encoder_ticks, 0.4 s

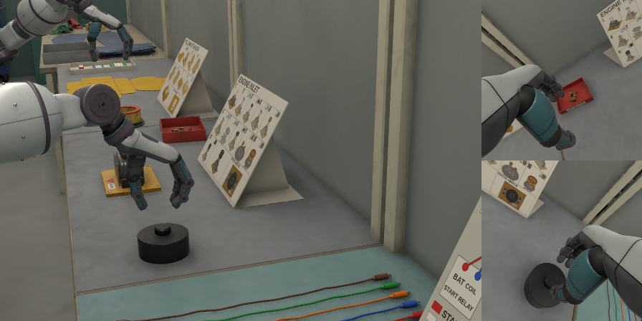R joints 142 99 -110 117 -107 57 -155, 592 -562 125, 0 1 -100, 100 -3 0, 50, tips 21 23 153, 34 93 155, 9 93 154. L joints 94 71 -35 127 73 -93 44, 614 337 305, 0 0 -100, -100 5 0, 80, tips 21 -8 153, 34 -108 155, 9 -108 154. Torso joints 383. Base. Camera 382 -1827 628, 28 91 -31, 95 -31 -3
3659,3176,792,3383,830,2696,280,50,21,23,153,34,93,155,9,93,154,3122,2859,1646,3496,2883,988,2548,80,21,-8,153,34,-108,155,9,-108,154,383,0,0,2048

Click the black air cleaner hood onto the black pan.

3621,3172,769,3377,798,2641,297,50,22,23,153,34,92,155,9,92,155,3122,2859,1646,3496,2882,987,2549,80,21,-8,153,34,-108,154,9,-108,154,383,0,0,2048
